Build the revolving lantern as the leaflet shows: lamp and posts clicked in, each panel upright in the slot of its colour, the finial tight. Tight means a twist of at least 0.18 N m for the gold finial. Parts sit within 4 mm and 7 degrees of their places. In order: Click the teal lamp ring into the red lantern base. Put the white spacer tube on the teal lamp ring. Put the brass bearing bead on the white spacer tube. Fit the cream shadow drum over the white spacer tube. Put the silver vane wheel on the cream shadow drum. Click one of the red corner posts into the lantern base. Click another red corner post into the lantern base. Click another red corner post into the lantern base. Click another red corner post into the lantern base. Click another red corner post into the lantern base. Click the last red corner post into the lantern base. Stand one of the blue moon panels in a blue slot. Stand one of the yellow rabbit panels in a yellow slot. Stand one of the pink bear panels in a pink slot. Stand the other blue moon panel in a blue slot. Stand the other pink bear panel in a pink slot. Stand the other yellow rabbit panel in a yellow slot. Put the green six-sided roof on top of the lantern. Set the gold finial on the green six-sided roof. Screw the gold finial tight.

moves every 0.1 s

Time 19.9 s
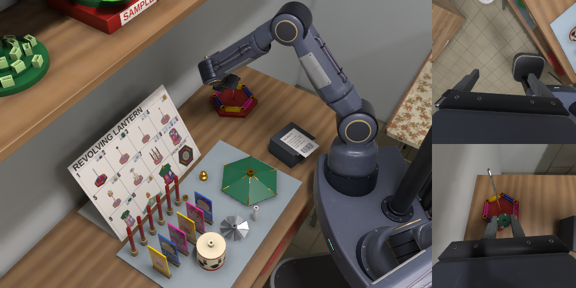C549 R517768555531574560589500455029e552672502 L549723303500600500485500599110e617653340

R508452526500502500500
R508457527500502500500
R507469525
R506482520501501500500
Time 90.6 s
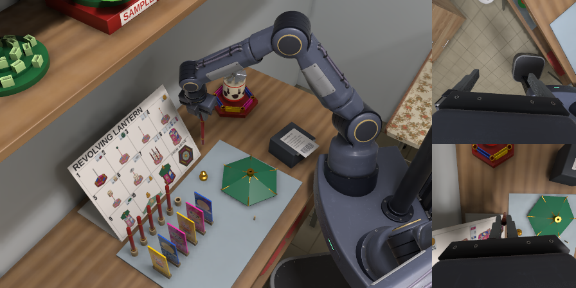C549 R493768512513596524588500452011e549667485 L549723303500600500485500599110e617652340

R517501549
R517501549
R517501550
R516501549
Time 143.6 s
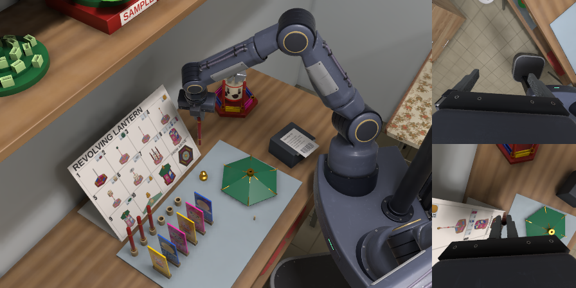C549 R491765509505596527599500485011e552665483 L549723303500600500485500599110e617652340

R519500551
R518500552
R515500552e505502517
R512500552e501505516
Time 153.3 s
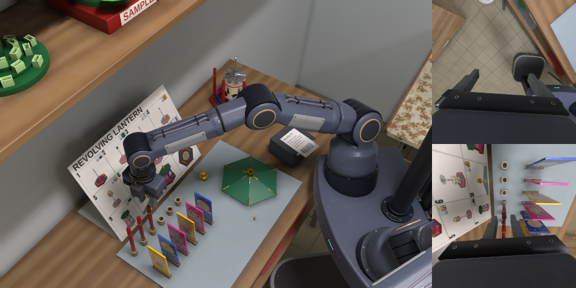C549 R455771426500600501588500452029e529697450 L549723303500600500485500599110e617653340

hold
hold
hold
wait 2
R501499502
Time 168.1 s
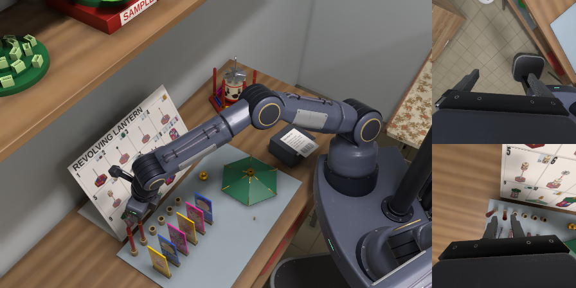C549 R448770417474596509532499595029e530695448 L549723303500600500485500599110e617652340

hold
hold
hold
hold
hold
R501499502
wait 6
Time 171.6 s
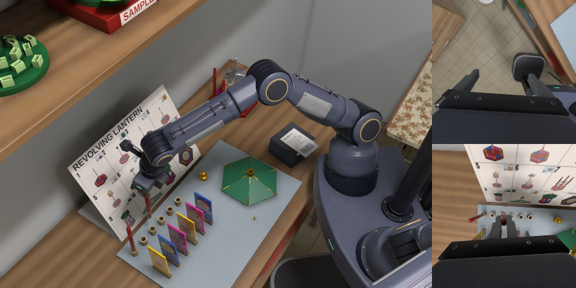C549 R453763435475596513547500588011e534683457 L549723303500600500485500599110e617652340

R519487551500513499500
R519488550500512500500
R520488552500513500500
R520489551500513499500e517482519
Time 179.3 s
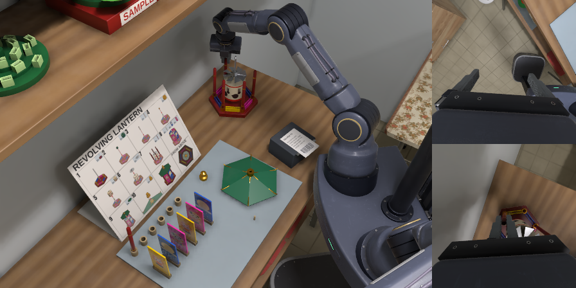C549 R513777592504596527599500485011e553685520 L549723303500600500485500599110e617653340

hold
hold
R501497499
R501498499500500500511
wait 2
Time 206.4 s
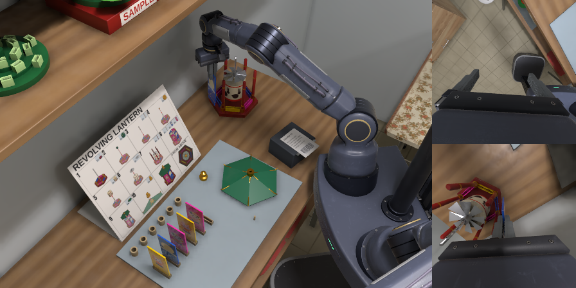C549 R500773565500600500410500457003e537688501 L549723303500600500485500599110e617652340

hold
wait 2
R501499499
R500499498
hold
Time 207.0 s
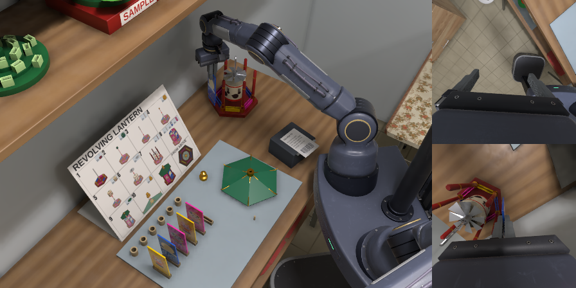C549 R500773564500600500410500457003e537687500 L549723303500600500485500599110e617652340

R501499499
hold
hold
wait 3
R511499504
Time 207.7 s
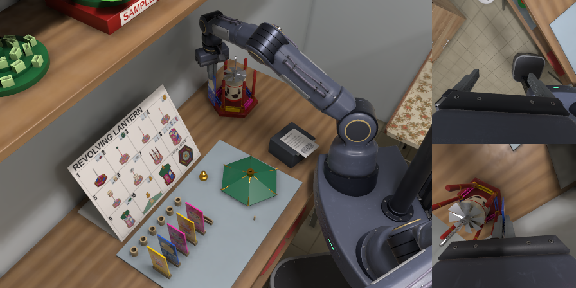C549 R500773564500600500410500457003e537687500 L549723303500600500485500599110e617652340

R519500508
R516500507
R509500504
R506499502
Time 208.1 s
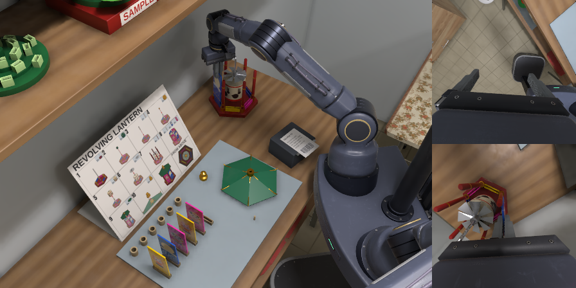C549 R506773567500600500410500457003e539685502 L549723303500600500485500599110e617652340

R506499501
R504500501
R502501500
R501503500
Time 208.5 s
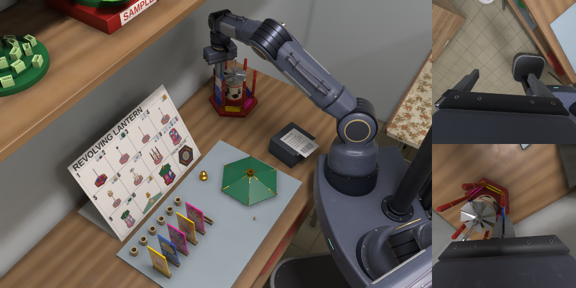C549 R507774567500600500410500457003e539685502 L549723303500600500485500599110e617652340

R501505500
R501505500
R501504499
R501502499
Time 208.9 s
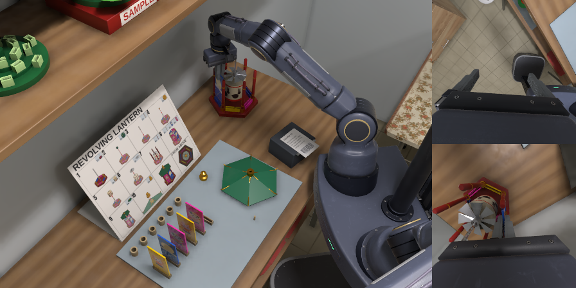C549 R507776567500600500410500457003e539686502 L549723303500600500485500599110e617652340

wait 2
R501499500
R501500500
R501504500
R501508500500500500510
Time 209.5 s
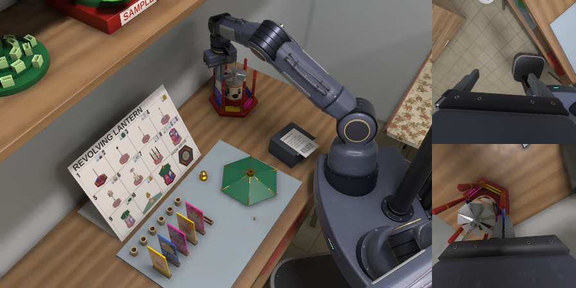C549 R507777567500600500410500457003e538687503 L549723303500600500485500599110e617652340

R501506500
hold
hold
hold
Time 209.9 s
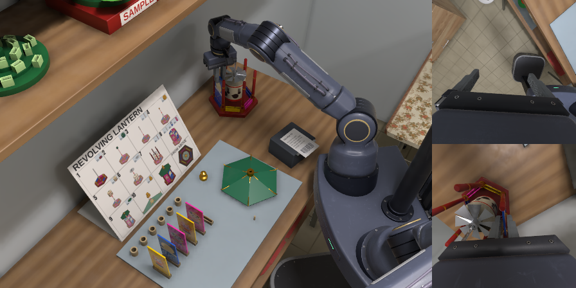C549 R507779567500600500410500457013e538688503 L549723303500600500485500599110e617652340

hold
hold
hold
R501487500e500497496
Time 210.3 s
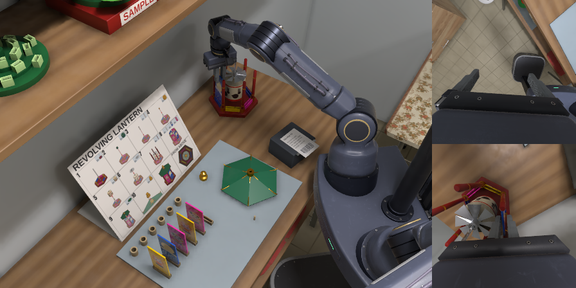C549 R507779567500600500410500457013e538688503 L549723303500600500485500599110e617652340

R501475497
R499469481500498500500
R499469465500496500505
R497473455500495500500
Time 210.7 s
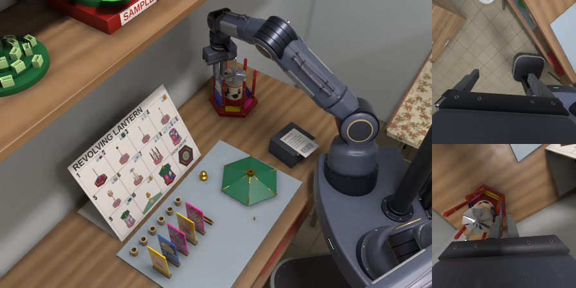C549 R506766557499600500412500453013e541679496 L549723303500600500485500599110e617652340

R495478451500494500500
R493486449500494500500e510480466
R492492447500495499500
R491498448500495499500
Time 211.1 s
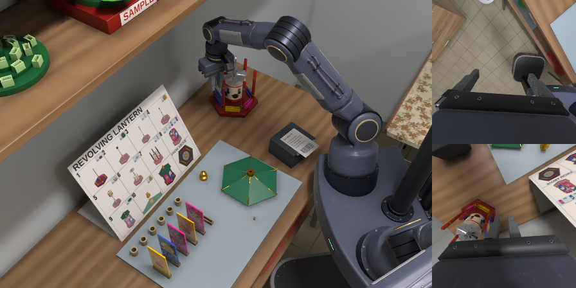C549 R503761535500600501416500446018e547669481 L549723303500600500485500599110e617652340

R491502448499495500500
R491505448499495500500
R491506449500495500500
R490506449500494500500e502499471
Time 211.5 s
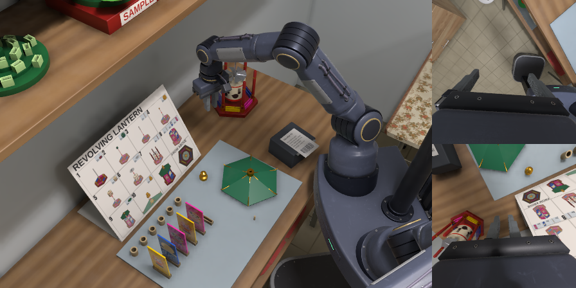C549 R498763512500600501420500440018e550665469 L549723303500600500485500599110e617652340

R490507447499494500500
R490507448499495500500
R490506449500495500500
R490506449500495500500
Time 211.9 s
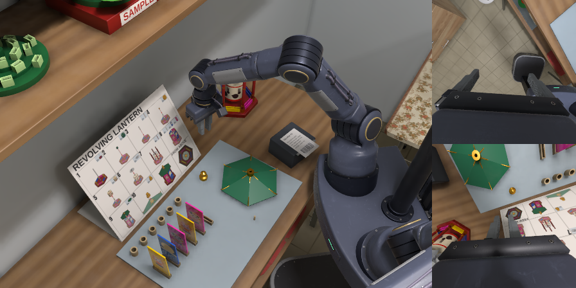C549 R493766489500600501425500433018e551666457 L549723303500600500485500599110e617652340

R490506448499495500500
R490506448499495500500e501508473
R490506448500495500500e501510471
R491506450500495500500e501510474
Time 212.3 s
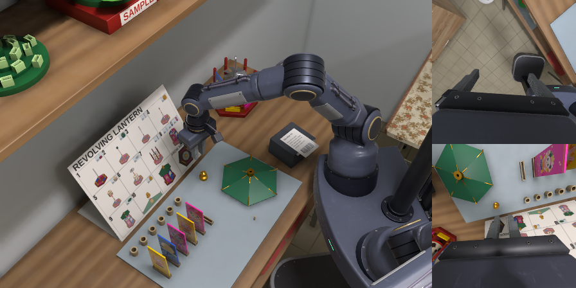C549 R489769466500600501431501428018e552669446 L549723303500600500485500599110e617653340

R491505448499495500500e501510476
R491505449499495500500e501510477
R492505449500494500500e500512477
R492504449500494501500e501513477
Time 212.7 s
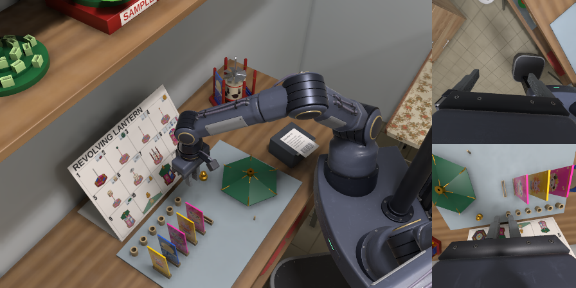C549 R485772444500600501437501422018e552673435 L549723303500600500485500599110e617652340

R493503448499495501500
R494503451499496500500
R494503455500496500500
R496502464500496500500
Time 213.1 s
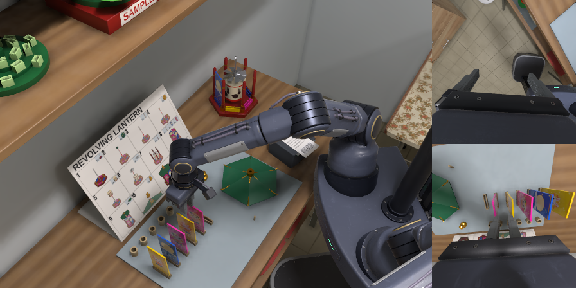C549 R482773422500600501442501418018e553680426 L549723303500600500485500599110e617652340

R498500477499497500500
R500500489
hold
hold
hold
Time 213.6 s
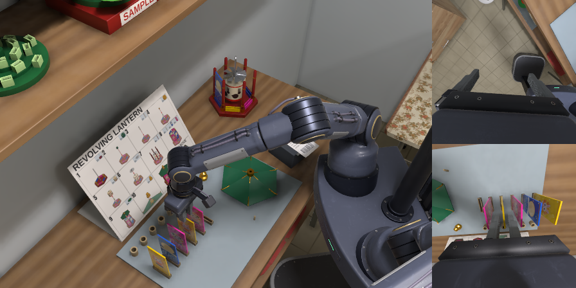C549 R481773418500600500444500417018e552682424 L549723303500600500485500599110e617652340

hold
hold
R501499503
hold
hold
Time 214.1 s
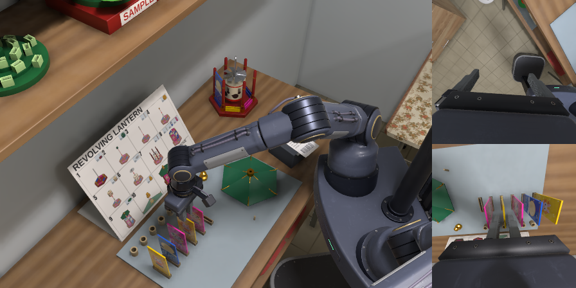C549 R481773418500600500444500417018e552681424 L549723303500600500485500599110e617652340

hold
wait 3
R501507501
R500514501
R500517501500499500500
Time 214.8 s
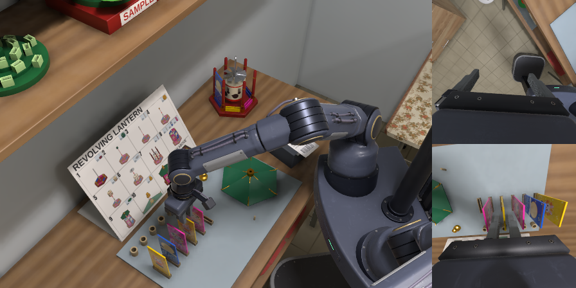C549 R481777418500600500444500417018e551683424 L549723303500600500485500599110e617652340

R501515501
R503509504
R504502506e502500498
R504499505
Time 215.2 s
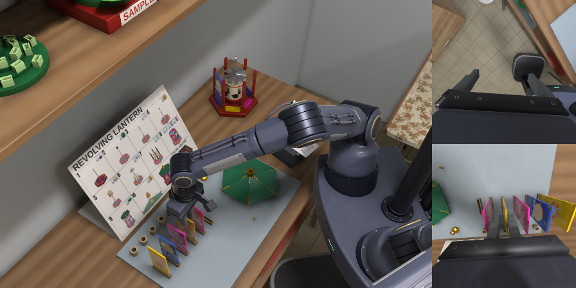C549 R482781420500600500444500417018e551684423 L549723303500600500485500599110e617652340

hold
hold
R500499501500500500482
hold
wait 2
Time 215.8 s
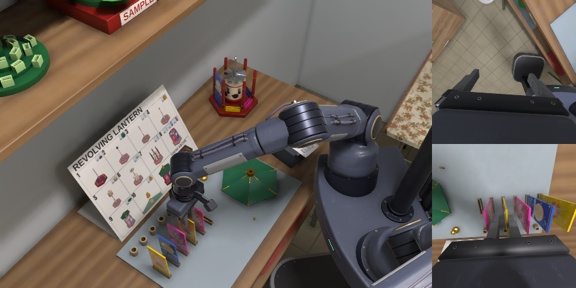C549 R482781420500600500444500417016e551684423 L549723303500600500485500599110e617652340

hold
hold
hold
hold
R501484501
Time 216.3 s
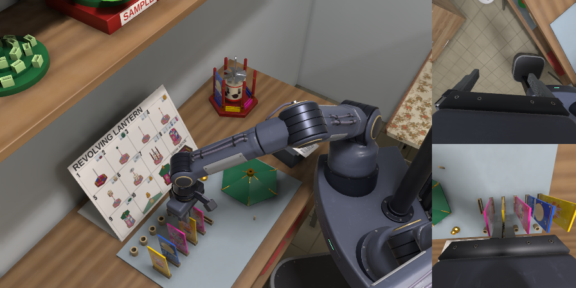C549 R482781420500600500444500417003e551684423 L549723303500600500485500599110e617652340

R501467501
R499453501500498501500
R497449502500496500500
R495445504500495500500
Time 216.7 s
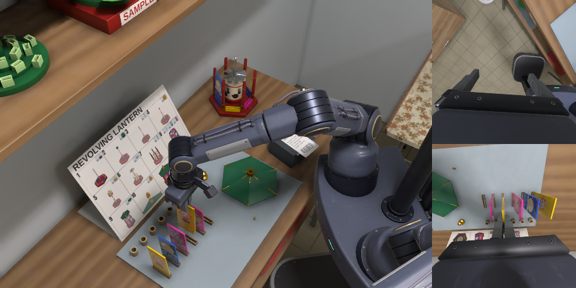C549 R482763420500600500447500415003e555677427 L549723303500600500485500599110e617652340

R496446508500495500500e505487511
R500450516500495500500
R504456526500494500500
R508469539500494500500
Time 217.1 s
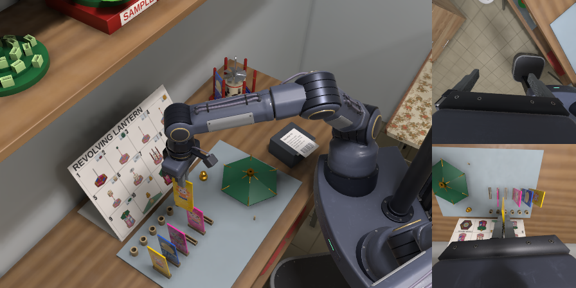C549 R481741426499600500454500411003e558669434 L549723303500600500485500599110e617652340

R513485548500494499500
R515499552500494499500
R516509552500495500500e508487521
R517514552500496500500e507489520
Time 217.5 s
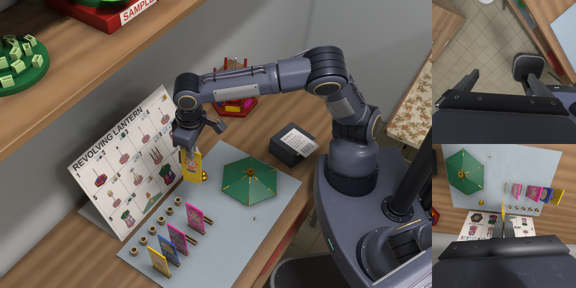C549 R487740448500600500462500408003e563662444 L549723303500600500485500599110e617652340

R517514550501496500500e505491521
R516514551501496500500e503492522
R516515550500496500500e501493522
R517515552500495500500e500494524
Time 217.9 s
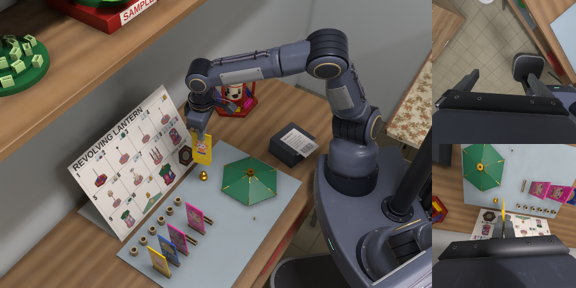C549 R493746469500600500468500405003e564658454 L549723303500600500485500599110e617652340

R517515550500495500500
R517515550500496500500
R516515551500496500500
R516515550501496500500
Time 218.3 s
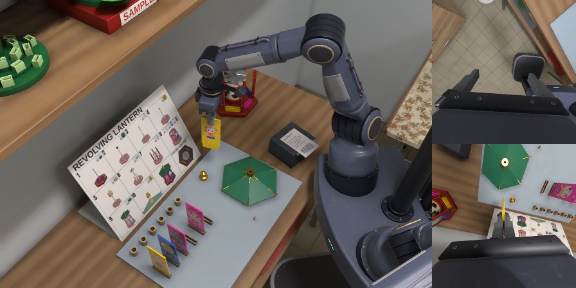C549 R500753491500600499474499403003e563656466 L549723303500600500485500599110e617652340

R517515550501496500500
R517514550500496500500
R517515550500496500500e491506522
R516515549500496500500e490508521
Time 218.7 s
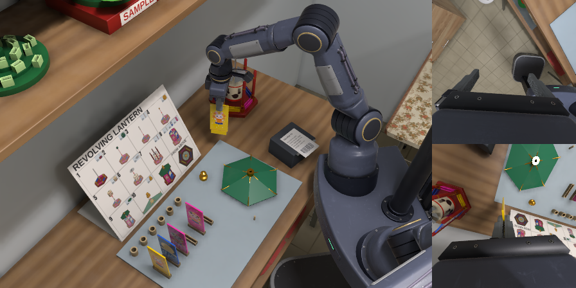C549 R507760513500600500481500402003e561658477 L549723303500600500485500599110e617652340

R516515549501496500500e490509524
R517515550501496501500e491510526
R517514549500496501500e491512526
R517515547500496500500
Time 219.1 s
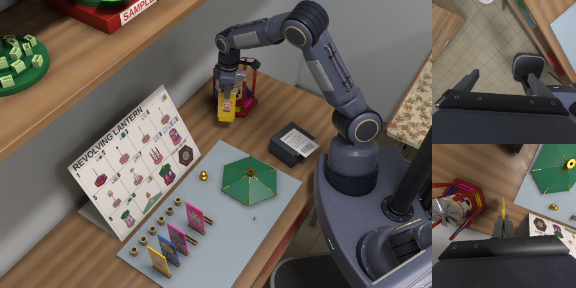C549 R514767535500600500487500401003e557663488 L549723303500600500485500599110e617652340

R516515545500496500500
R513511535501497500500
R510507523501498500500
R506503511
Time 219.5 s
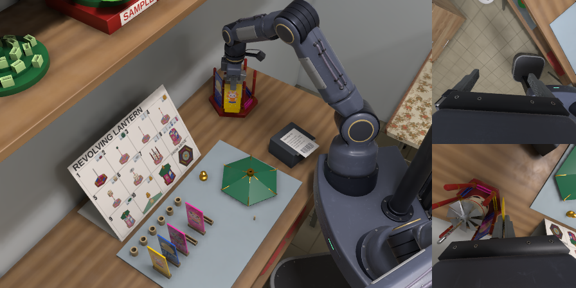C549 R519772550501600500492500400003e554668497 L549723303500600500485500599110e617652340

hold
hold
hold
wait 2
R500499499
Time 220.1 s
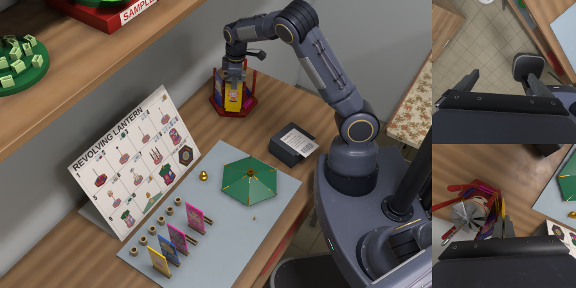C549 R520773551501600500492500400003e554668497 L549723303500600500485500599110e617652340

hold
R501499499
hold
hold
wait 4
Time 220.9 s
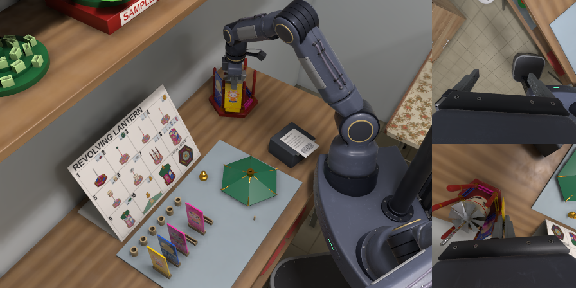C549 R520773551501600500492500400003e554668497 L549723303500600500485500599110e617652340

R502500510
R503501518
R503501516
R502500509
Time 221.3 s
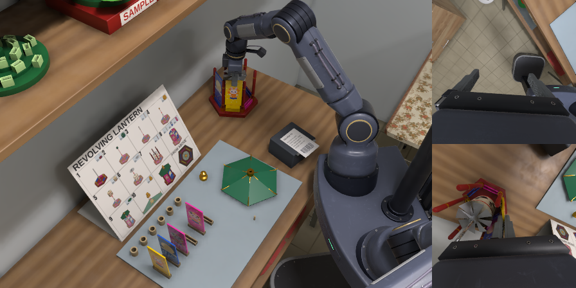C549 R520773556501600500492500400003e553670500 L549723303500600500485500599110e617652340

R501499505
R501500504
R501500503
R501501501
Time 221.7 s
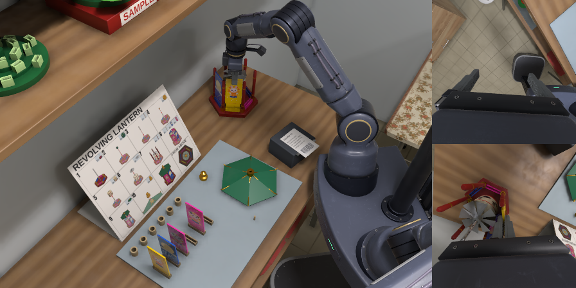C549 R520773558501600500492500400003e552671501 L549723303500600500485500599110e617652340

R501502500
R501505500
R501506500
R501505500
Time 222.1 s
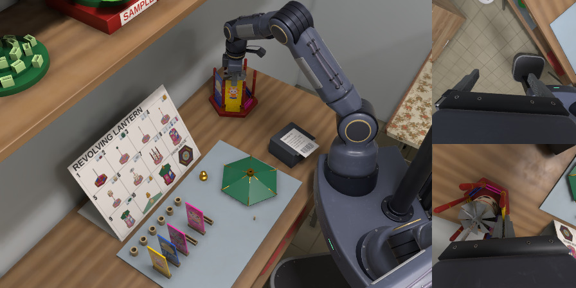C549 R520775558501600500492500400003e551672502 L549723303500600500485500599110e617652340

hold
R501500499
hold
R501499500
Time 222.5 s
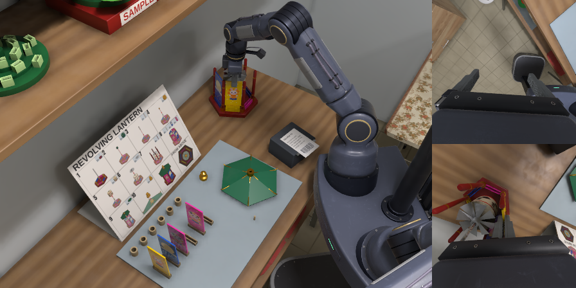C549 R520776558501600500492500400003e551672502 L549723303500600500485500599110e617652340

R501500500
R501504500
R501508500500500500510
R501506500
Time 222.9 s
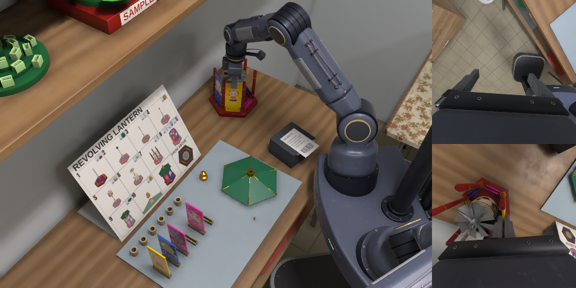C549 R520779558501600500492500400003e550673503 L549723303500600500485500599110e617652340

hold
hold
hold
hold
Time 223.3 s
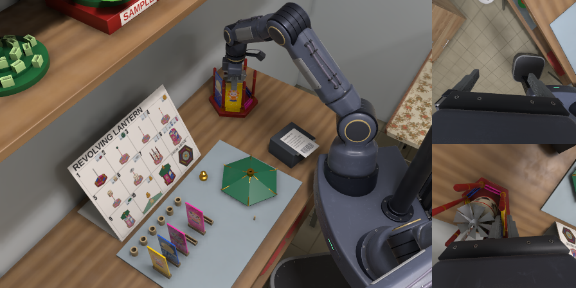C549 R520779558501600500492500400013e550674503 L549723303500600500485500599110e617652340

hold
R501488500
R501476497500500501505
R498470481500503501500e512481482
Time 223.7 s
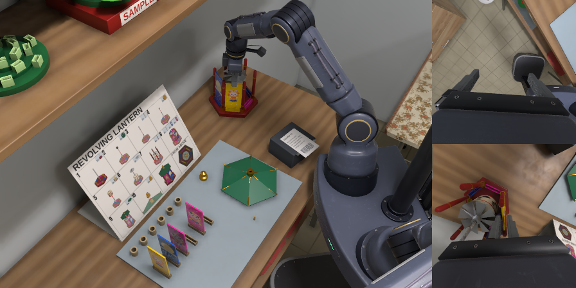C549 R520772557500600500491500400013e552671502 L549723303500600500485500599110e617652340

R496471464500506500500e513478472
R492480452500506500500e512480470
R489490448500506500500
R488497448500506499500
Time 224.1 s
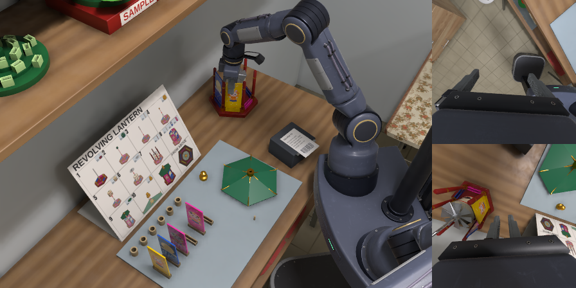C549 R516765536500600500482500402018e558662489 L549723303500600500485500599110e617653340

R487500445499506499500
R487502445499506500500
R488503447500506500500
R488503448500506500500e498498470
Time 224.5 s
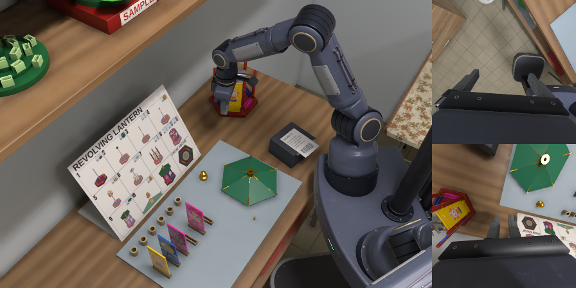C549 R510766512500600501473501404018e559659478 L549723303500600500485500599110e617653340

R487503447499506500500e497500469
R486503447499506500500
R487503447500505500500
R487502446500505501500
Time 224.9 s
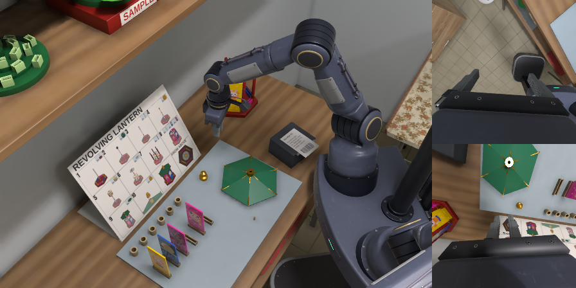C549 R504768489500600501465501407018e559660464 L549723303500600500485500599110e617653340

R487502446499506501500
R486503446499506500500
R487503448500506500500e496510466
R487503447500506500500e498512465
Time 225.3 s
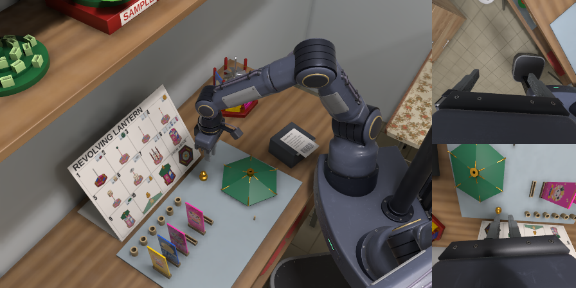C549 R498769465500600501456501410018e558662450 L549723303500600500485500599110e617652340

R487503447499506500500e498513468
R487504447499505500500e498515470
R487504449499505501500e497516471
R487505448500506501500
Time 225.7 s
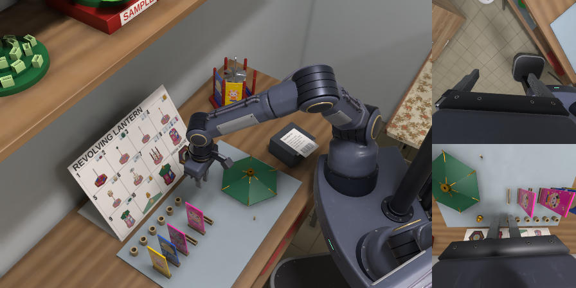C549 R492771442500600500448500414018e557669436 L549723303500600500485500599110e617653340

R487505452500506500500
R490505462499504500500
R493504475499502500500
R497501488
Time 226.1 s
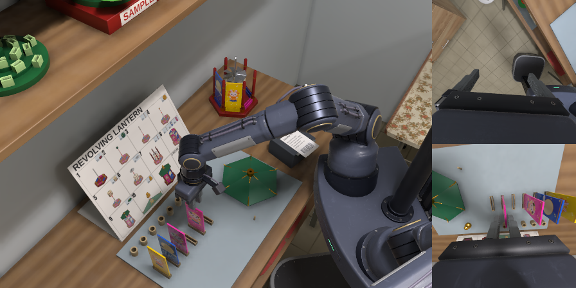C549 R488773427500600500444501417018e556676427 L549723303500600500485500599110e617652340

hold
hold
hold
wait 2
R501500503
